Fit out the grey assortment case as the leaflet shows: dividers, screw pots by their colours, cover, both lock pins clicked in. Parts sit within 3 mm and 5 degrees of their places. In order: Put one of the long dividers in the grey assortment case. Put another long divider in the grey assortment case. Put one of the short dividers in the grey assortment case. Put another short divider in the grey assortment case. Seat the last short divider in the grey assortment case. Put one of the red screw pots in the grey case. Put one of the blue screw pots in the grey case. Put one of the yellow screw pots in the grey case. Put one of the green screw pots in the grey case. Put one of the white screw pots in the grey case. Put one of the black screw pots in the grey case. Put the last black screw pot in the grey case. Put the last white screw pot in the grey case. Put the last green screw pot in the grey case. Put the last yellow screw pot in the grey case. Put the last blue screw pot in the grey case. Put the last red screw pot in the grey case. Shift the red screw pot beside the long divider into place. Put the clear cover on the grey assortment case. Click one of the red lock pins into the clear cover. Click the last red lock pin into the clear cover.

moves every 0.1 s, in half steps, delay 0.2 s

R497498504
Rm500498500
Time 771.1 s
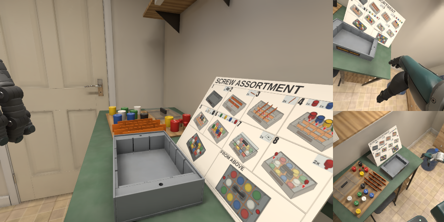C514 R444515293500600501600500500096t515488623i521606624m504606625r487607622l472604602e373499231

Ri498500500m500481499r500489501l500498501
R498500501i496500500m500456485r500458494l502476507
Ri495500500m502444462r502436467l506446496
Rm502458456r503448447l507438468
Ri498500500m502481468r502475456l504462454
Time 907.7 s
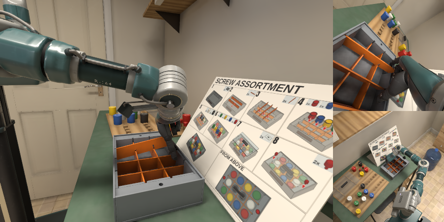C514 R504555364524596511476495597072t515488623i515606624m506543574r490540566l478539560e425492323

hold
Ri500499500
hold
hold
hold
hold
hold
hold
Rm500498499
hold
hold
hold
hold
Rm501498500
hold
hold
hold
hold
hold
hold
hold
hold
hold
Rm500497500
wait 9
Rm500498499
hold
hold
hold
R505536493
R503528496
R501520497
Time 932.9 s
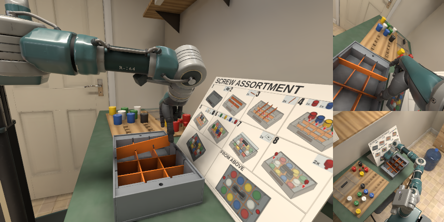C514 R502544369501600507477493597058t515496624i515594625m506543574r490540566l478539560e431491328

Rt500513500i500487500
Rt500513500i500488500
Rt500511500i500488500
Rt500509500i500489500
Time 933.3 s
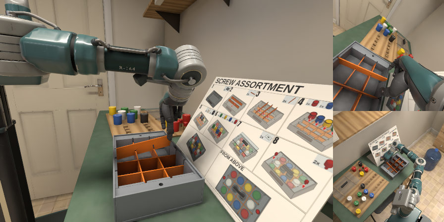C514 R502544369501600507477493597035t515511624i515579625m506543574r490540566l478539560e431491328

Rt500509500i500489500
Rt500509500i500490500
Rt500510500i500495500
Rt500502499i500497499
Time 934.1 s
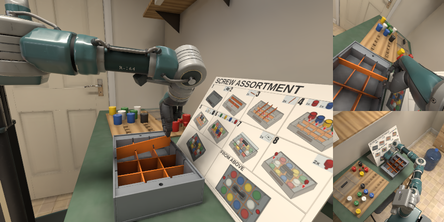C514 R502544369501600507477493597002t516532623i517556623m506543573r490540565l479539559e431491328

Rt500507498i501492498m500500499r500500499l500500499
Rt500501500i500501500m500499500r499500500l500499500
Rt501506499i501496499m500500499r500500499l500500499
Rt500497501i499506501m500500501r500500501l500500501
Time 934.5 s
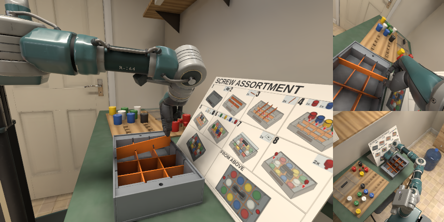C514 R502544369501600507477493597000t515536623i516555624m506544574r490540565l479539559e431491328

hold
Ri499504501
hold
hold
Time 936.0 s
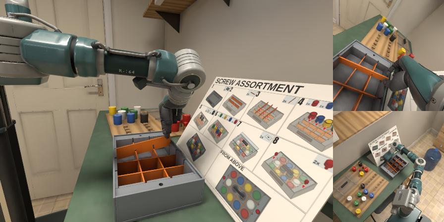C514 R501548369501600507477493597004t515534624i516560625m506544575r490540566l479539560e431492328

hold
hold
hold
Rt500504500i500496500
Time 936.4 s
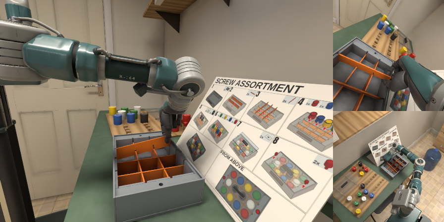C514 R501550369500600507477493597004t515534624i516560625m506544575r490540566l479539560e431493328

hold
Ri501496500
Rt500504500i501495500
hold
Rt500503500i500498500
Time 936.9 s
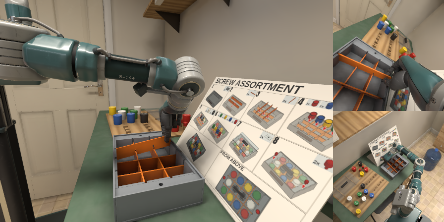C514 R501550369501600507477493597000t515537624i516556625m506544574r490540566l479539560e431493328

Rt500504500i500501499
Rt500505498i501492497m500500499r500500499l500500499
Rt501516493i503480492m500500497r500500497l500500497
Rt503525487i506470485l501500497
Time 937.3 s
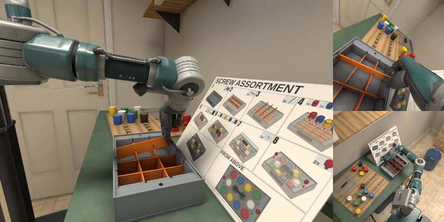C514 R501550369501600507477493597000t515540624i516556626m506544574r490540566l479539560e431493328

Rt503527486i504469483m500500497r500500497
R495498498i502471484m500500497r500500497l501501497
Rt504527486m500500497
Rm500500497r500500497
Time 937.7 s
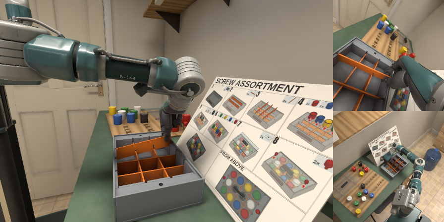C514 R501550369500600507477493597000t515542623i517553625m506544571r490540563l479539557e431493328

Rt505526487m500500497r500500497l500500498
R498498501
R497498504m500500497r500501497l500500498
hold
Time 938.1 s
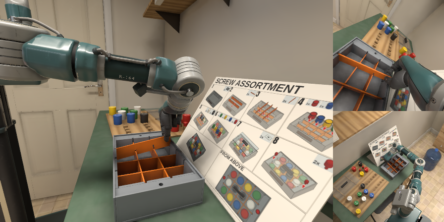C514 R501550369500600507477493597000t514542623i517553625m506544567r490540559l479540554e431493328

R496498506m500500497l500501498
hold
Rm500501498r499501499
hold
hold
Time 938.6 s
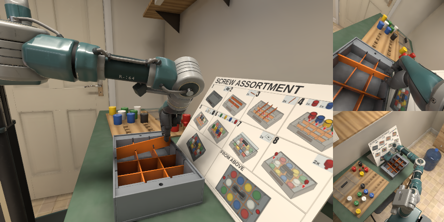C514 R501550369500600507477493597000t515541623i517552625m506545563r490542556l478541551e431493328

R497498499t506528486r500502499l500501500
R498498496
R499498494
R501498493
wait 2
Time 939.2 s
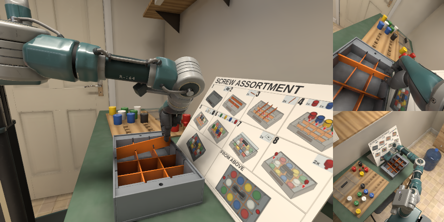C514 R501550369500600507477493597000t515541623i517553625m506545563r490543556l478542551e431493328

R499498498
R498498501
hold
hold
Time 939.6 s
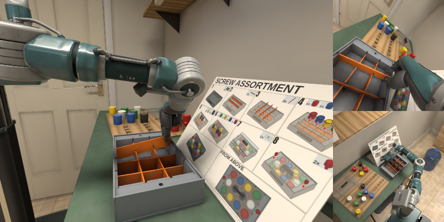C514 R501550369500600507477493597000t515542623i517553625m506545563r490543556l478542551e431493328

Rt504521491i504478489
R497498499t501507497i501492497
Rt500499500i500501500
Rt500499500i500501500
Rt500498500i500501500
Rt500498500i500501500
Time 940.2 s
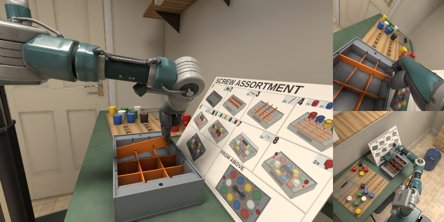C514 R501550369500600507477493597000t515540623i517555626m506545563r490543556l478542551e431493328

Rt500494500i499505499m500500502r500499501l500499501
Rt501488501i499512499m500501504r500499502l500500503
Rt500483501i498519498m500500505r500498506l500499504
Rt500481501i499519500m500498508r500499504l501498506
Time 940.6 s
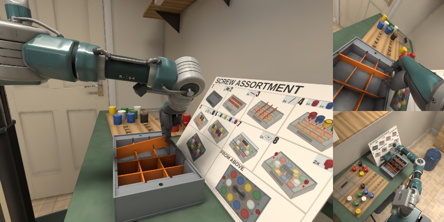C514 R501550368501600507477493597004t515534624i516560625m506545565r490542557l478541552e431493328

Rt500481500i500517500m500497505r500498506
Rt500481500i500515501m500499505r500499505l500500502
Rt500481500i500516501m500500503l500500502
Rt500482500i500517500
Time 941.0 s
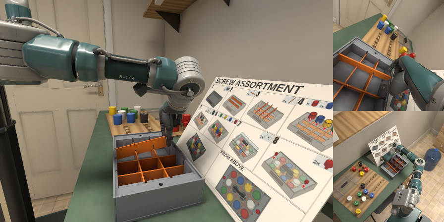C514 R501550368501600507477493597037t515511625i515583625m506543572r490540564l478540558e431493328

Rt500486499i500511500r500500501l501499502
Ri500507499
hold
Rt500499500
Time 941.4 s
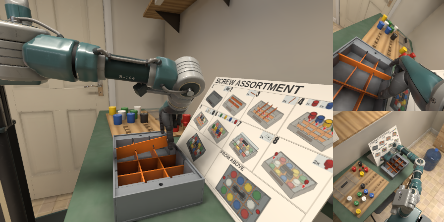C514 R501550368501600507477493597065t515493624i515601625m506543574r490540566l479539560e431493328

R496496502
R496484502i500503499
R496470502e504488500
R498462501e504482500
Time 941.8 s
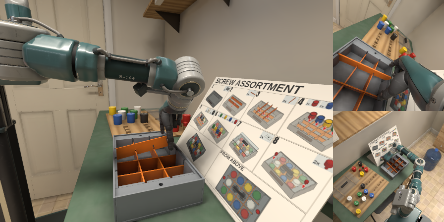C514 R501549369500600507477493597065t515491624i515599626m506543574r490540566l479539560e431492328

R498464501e505488502
R496476502e504498503
hold
hold
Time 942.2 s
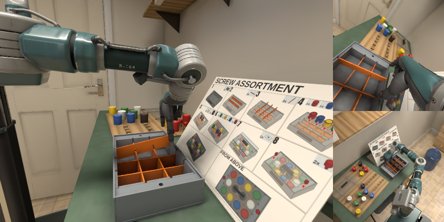C514 R502542369501600507477493597065t515492624i515599626m506543574r490540566l479539560e431490327

hold
R497500490500500487500
R500500478502500472500
R498500470502500465500
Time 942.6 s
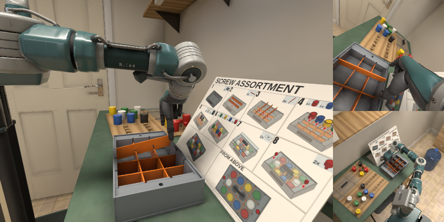C514 R502543368503600507476494597065t515492624i515599626m506543574r490540566l479539560e429489326

R499500471503500467500
R498500483503500479500
hold
hold
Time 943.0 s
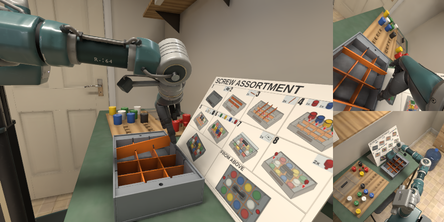C514 R503543362524597508476498597065t515492624i515599626m506543574r490540566l479539560e421486319

hold
hold
hold
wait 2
R498512501
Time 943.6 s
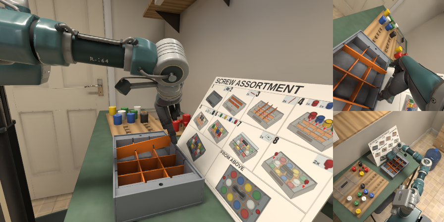C514 R503543362525596509476498597065t515492624i515599626m506543574r490540566l479539560e421486319

R498526501
R496536502
R496534502
R496532500
R496530500
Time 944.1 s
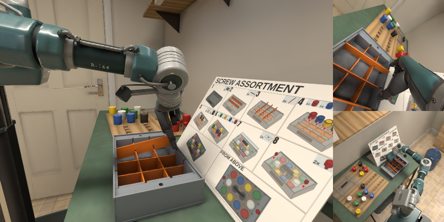C514 R503548362525597509476498597065t515492624i515599626m506543574r490540566l479539560e422488320

R496524502
R499516503
R499510503
R499512503
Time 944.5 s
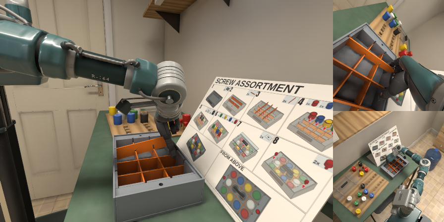C514 R503554362525597508476498597065t515492624i515599626m506543574r490540566l479539560e422489321

R501518502
R501524502
R503532501m500501501
R504538503
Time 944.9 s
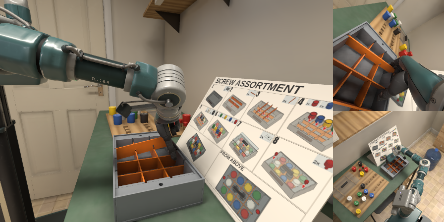C514 R503555363526596510476496597065t515492624i515599626m506543573r490540566l479539560e423490321

R504542503m500501502
R505544502
R505544502m499501503
Rm499500504
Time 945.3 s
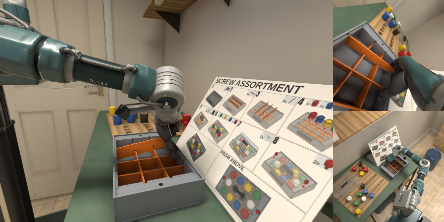C514 R503555363527596512476494597065t515492624i515599626m507543572r490540566l479539560e423491322

hold
R504544503
Rm500501504
hold
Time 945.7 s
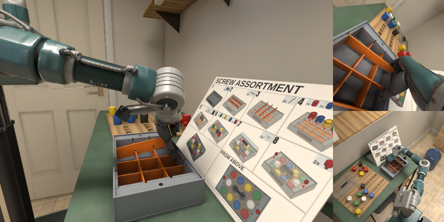C514 R504555363527595513475493597065t515492624i515599626m506543573r490540566l479539560e424491322

hold
hold
hold
hold
Rm500501505
hold
hold
hold
Rm500502505
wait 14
Rm499502504
hold
hold
hold
hold
Rm500502505
hold
hold
hold
hold
hold
hold
hold
hold
Rm500501505
hold
hold
hold
Rm500502504
hold
hold
hold
hold
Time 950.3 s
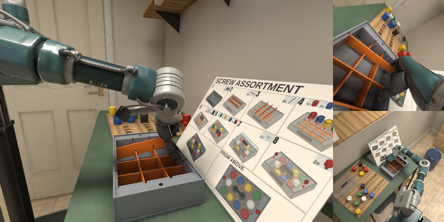C514 R503555363527595513475493597065t515492624i515600626m507543574r490540566l479539560e424491322

hold
Rm500501505
hold
hold
hold
Rm500501504
hold
hold
hold
hold
hold
hold
hold
hold
Rm499502504
hold
hold
hold
hold
hold
hold
hold
hold
Rm500501505
hold
hold
hold
hold
hold
Rm500502504
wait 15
Rm500502505
hold
hold
hold
hold
hold
hold
hold
hold
hold
Rm499501504
hold
hold
hold
hold
hold
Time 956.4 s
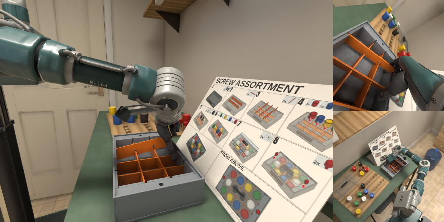C514 R504555363527595513476493597065t515492624i515600625m506543574r490540566l479539560e424491322

hold
hold
Rm500501505
hold
hold
hold
Rm501502504
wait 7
Rm499501504
hold
hold
hold
hold
